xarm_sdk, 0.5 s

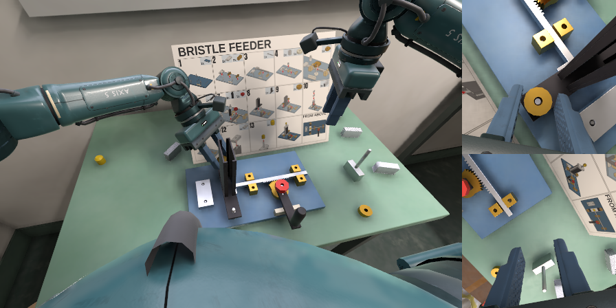R 400 -300 982, 0 0 -100, 94 -34 0, 32. L 423 -59 858, -40 -41 -82, -71 71 -1, 35. Base. Head -12 50. Camera 105 -16 1258, 63 -13 -77, -21 -98 0
right.set_servo_cartesian([400.0, -300.4, 981.5, -179.9, 0.1, 69.9])
right.set_gripper_position(250)
left.set_servo_cartesian([423.2, -58.6, 857.9, -179.3, -35.0, -135.5])
left.set_gripper_position(269)
base.move(0.0, 0.0, 0.0)
head.move(-12.1, 49.9)

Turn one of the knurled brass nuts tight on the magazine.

right.set_servo_cartesian([400.0, -300.5, 981.5, -179.8, 0.1, 69.9])
left.set_servo_cartesian([423.0, -57.6, 858.7, -180.0, -34.9, -101.9])
base.move(0.0, -0.2, 0.0)
